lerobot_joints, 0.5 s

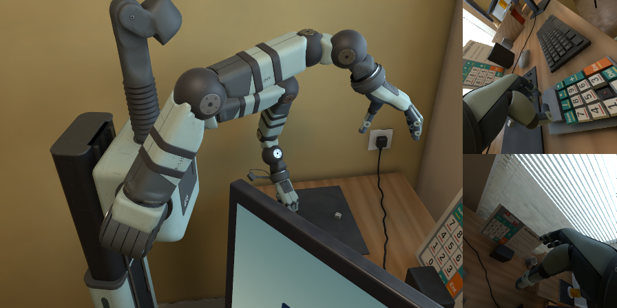R joints 155 -15 33 60 39 -53 -4, 563 15 564, 0 0 -100, 100 0 0, 81, tips 13 -10 103, 18 89 104, 3 90 105, -11 90 102. L joints 100 28 -31 108 -63 6 -95, 341 321 45, 1 0 -100, -59 81 -1, 11, tips 15 -23 91, 14 -56 91, 5 -37 62, -8 -34 55. Torso joints 738. Base. Camera 402 -822 1065, -16 81 -56, 99 16 -6
{"right_j1.pos": 155.3, "right_j2.pos": -14.7, "right_j3.pos": 32.9, "right_j4.pos": 59.8, "right_j5.pos": 39.1, "right_j6.pos": -53.2, "right_j7.pos": -4.4, "right_grip.pos": 100, "right_thumb_x.pos": 12.5, "right_thumb_y.pos": -10.3, "right_thumb_z.pos": 103.3, "right_index_x.pos": 17.8, "right_index_y.pos": 89.0, "right_index_z.pos": 104.3, "right_middle_x.pos": 3.3, "right_middle_y.pos": 89.6, "right_middle_z.pos": 105.3, "right_ring_x.pos": -10.6, "right_ring_y.pos": 89.9, "right_ring_z.pos": 102.2, "left_j1.pos": 100.3, "left_j2.pos": 28.4, "left_j3.pos": -30.5, "left_j4.pos": 107.9, "left_j5.pos": -63.1, "left_j6.pos": 5.8, "left_j7.pos": -94.8, "left_grip.pos": 13, "left_thumb_x.pos": 14.5, "left_thumb_y.pos": -22.9, "left_thumb_z.pos": 90.5, "left_index_x.pos": 14.4, "left_index_y.pos": -55.9, "left_index_z.pos": 91.4, "left_middle_x.pos": 5.4, "left_middle_y.pos": -36.6, "left_middle_z.pos": 61.9, "left_ring_x.pos": -8.3, "left_ring_y.pos": -33.9, "left_ring_z.pos": 55.1, "t1.pos": 738.5, "forward.pos": 0.0, "left.pos": 0.0, "turn_left.pos": 0.0}

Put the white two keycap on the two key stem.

{"right_j1.pos": 155.4, "right_j2.pos": -14.7, "right_j3.pos": 33.0, "right_j4.pos": 59.9, "right_j5.pos": 39.1, "right_j6.pos": -53.1, "right_j7.pos": -4.3, "right_grip.pos": 100, "right_thumb_x.pos": 12.5, "right_thumb_y.pos": -10.3, "right_thumb_z.pos": 103.3, "right_index_x.pos": 17.8, "right_index_y.pos": 89.0, "right_index_z.pos": 104.3, "right_middle_x.pos": 3.3, "right_middle_y.pos": 89.6, "right_middle_z.pos": 105.3, "right_ring_x.pos": -10.6, "right_ring_y.pos": 89.9, "right_ring_z.pos": 102.2, "left_j1.pos": 101.8, "left_j2.pos": 28.1, "left_j3.pos": -20.9, "left_j4.pos": 90.1, "left_j5.pos": -47.1, "left_j6.pos": 10.8, "left_j7.pos": -58.2, "left_grip.pos": 14, "left_thumb_x.pos": 14.3, "left_thumb_y.pos": -23.2, "left_thumb_z.pos": 90.9, "left_index_x.pos": 14.3, "left_index_y.pos": -55.7, "left_index_z.pos": 91.7, "left_middle_x.pos": 5.3, "left_middle_y.pos": -36.3, "left_middle_z.pos": 61.9, "left_ring_x.pos": -8.3, "left_ring_y.pos": -34.0, "left_ring_z.pos": 55.0, "t1.pos": 738.5, "forward.pos": 0.0, "left.pos": 0.0, "turn_left.pos": 0.0}
